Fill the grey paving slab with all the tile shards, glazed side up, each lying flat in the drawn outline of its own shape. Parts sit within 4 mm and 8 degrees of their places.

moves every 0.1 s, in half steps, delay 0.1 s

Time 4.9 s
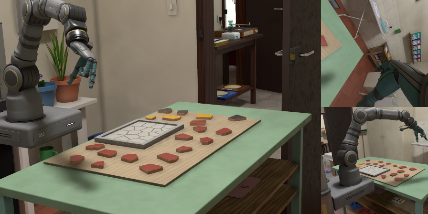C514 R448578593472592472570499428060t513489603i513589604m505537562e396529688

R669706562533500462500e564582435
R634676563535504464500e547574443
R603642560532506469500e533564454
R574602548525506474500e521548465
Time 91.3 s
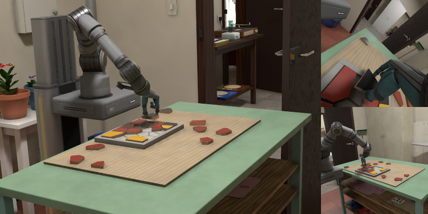C514 R487632728502600501572498569027t512511605i512564606m506537553e422540749

Rm500500501
hold
R502500502t500510499i501492499
Rt500511499i501490498m500500499
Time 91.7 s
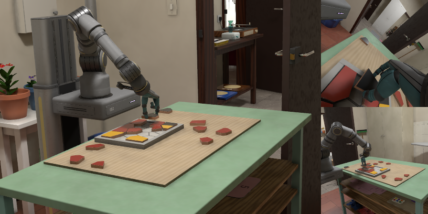C514 R487632728502600501572498569027t513511604i513564606m506537554e422540749

Rt500512499
Rt501511499
Rt501510499m500500499
Rt501510499
hold
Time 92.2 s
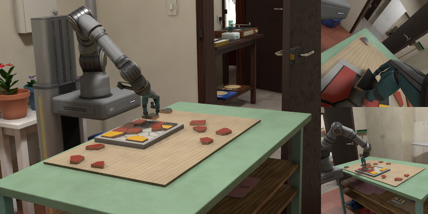C514 R487632728502600501572498569027t512511604i513564605m506537553e422540749

Rt501512499 B500497500
B500488500
B500475499
Rt501510499 B500460499
B500449499
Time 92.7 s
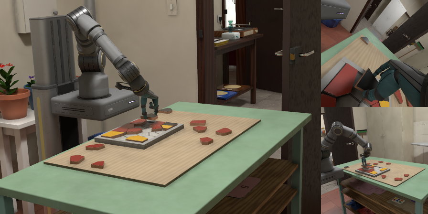C514 R485632725502600501572498569026t512512605i513564605m506537553e420540745

B500441499
B500437499
B500436499
B500439499
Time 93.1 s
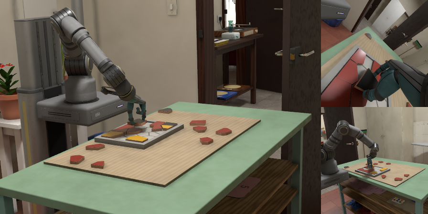C514 R473632704502600501572498569027t512511605i513564605m506537553e408540725

B500447499
B500457499
B500470499
B500485500
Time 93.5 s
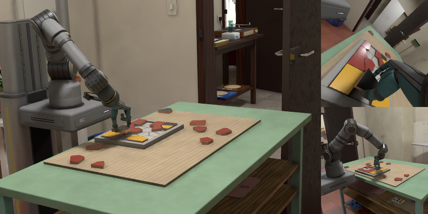C514 R461632684502600501573498569027t513511605i513564605m506537553e396540706

hold
hold
hold
hold
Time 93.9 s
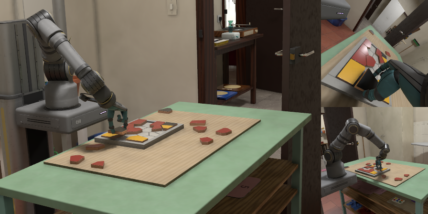C514 R459632682502600501572498569027t513511605i513564605m506537553e394540703

hold
hold
R505506505
R510512508500502502500
R512516510
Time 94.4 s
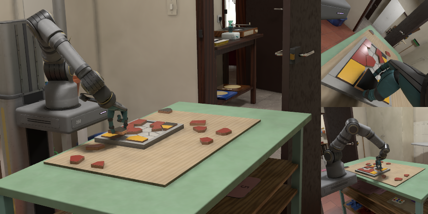C514 R459632682502600501573498569027t513511605i513564605m506537553e394540703

R512518508
R507520505
R505522503
R502518502
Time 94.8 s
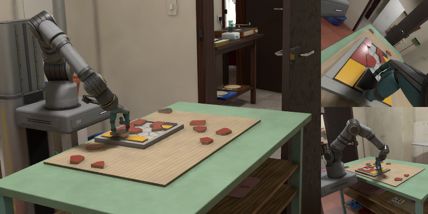C514 R461635683501600502573498568027t513511605i513564605m506537553e395541702

R502512500
R500506500
hold
hold
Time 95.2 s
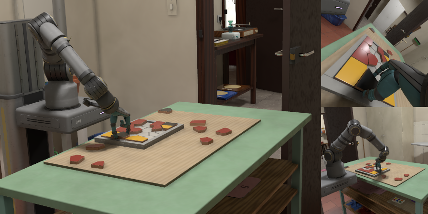C514 R461638683501600501573498568027t513511605i513564605m506537553e396542700

hold
R500500500t501508499i500492499
R500502500t500503500i500497500
R500500500t500499500i500501500
R502498500t500499500
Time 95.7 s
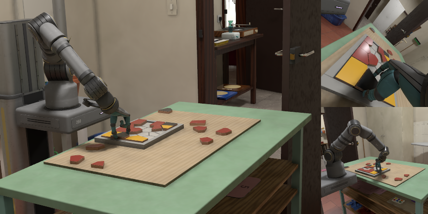C514 R461638683501600501573498568027t513511605i513565605m506537553e396543700

R502486500t500498500i500502500
R500474498500502500500t500498500i500502500
R494456489500512502500t500495500i500506500m500500501
R485448477505528503500t500490500i500511500m500499505
